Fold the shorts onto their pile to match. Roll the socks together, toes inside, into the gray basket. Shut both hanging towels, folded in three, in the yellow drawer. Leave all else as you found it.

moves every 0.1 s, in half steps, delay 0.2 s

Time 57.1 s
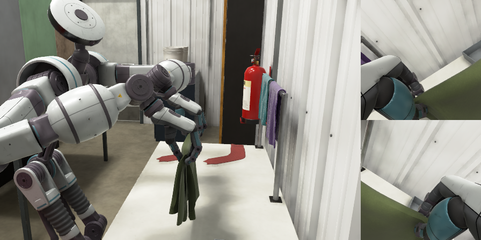C515 R503594484509600499599491488003t522550651i530574654m506573654e372575441 L510594541509600500401509512004t522450651i530426654m506426653e504550658

L498498501
hold
hold
B500499500
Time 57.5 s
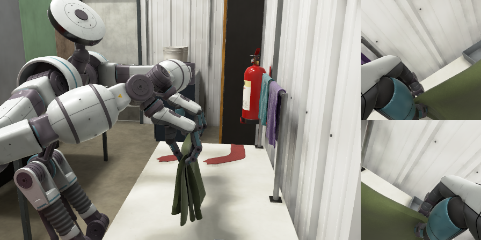C515 R503594484509600499599491488003t522550651i530574654m506573654e372575441 L510594541509600500401508512004t522450651i530426654m506426653e504549658

B500495500
B500488500
B500480500
B500473500
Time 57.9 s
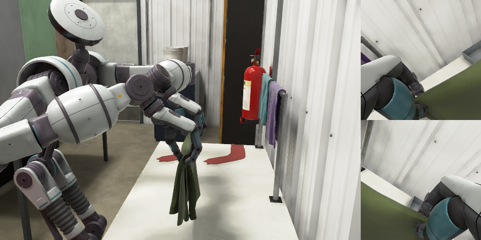C515 R503594484509600499599491488003t522550651i530574654m506573654e372575440 L509594541508600499401509512004t522450651i530426654m506426653e503549657

B500468500
B500465500
B500465500
B500467501
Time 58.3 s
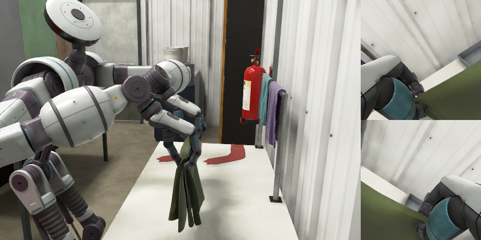C515 R502594474509600499599491488003t522550651i530574654m506573654e371575430 L508594531508600499401508512004t522450651i530426654m506426653e502550648

B500471501
B500477500
B500485500
B500493500
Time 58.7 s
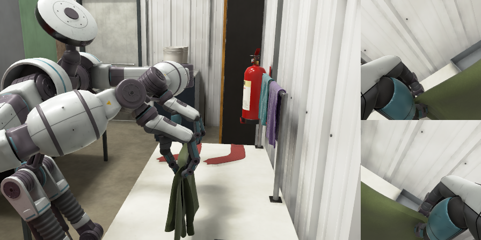C515 R500594460509600499599491488003t522550651i530574654m506573654e369575417 L507594517509600500401509512004t522450651i530426654m506426653e500549634

hold
hold
hold
hold
